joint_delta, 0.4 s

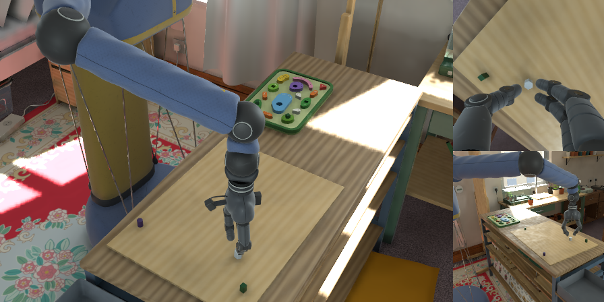R joints 96 47 -117 77 -70 9 -19, 862 -492 68, 0 -1 -100, -76 66 0, 25, tips 0 -25 176, 15 23 178, -15 23 178. Torso joints 788. Base. Camera 1455 -1329 1185, -47 62 -63, 79 61 1

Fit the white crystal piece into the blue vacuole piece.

R490496500490508498496499t500500500i500500500m500500500
